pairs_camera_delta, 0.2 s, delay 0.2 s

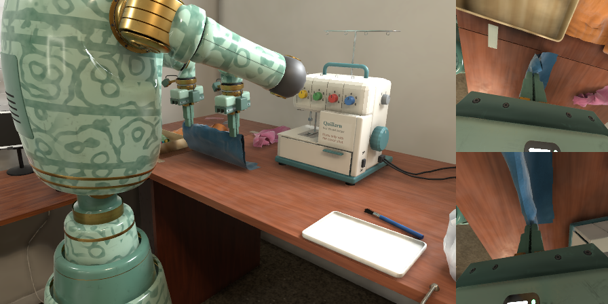R 19 -60 1152, 5 94 34, 67 -28 69, 2. L -133 -101 1283, 3 94 35, 66 -28 69, 2. Base. Camera 416, 0 -95 -31

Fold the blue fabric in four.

R: position x=-28 y=+44 z=-15 rotation rx=+3.3 ry=+1.2 rz=-3.7 grip=+2 | L: position x=-27 y=+43 z=-16 rotation rx=+3.6 ry=+1.1 rz=-3.5 grip=+2
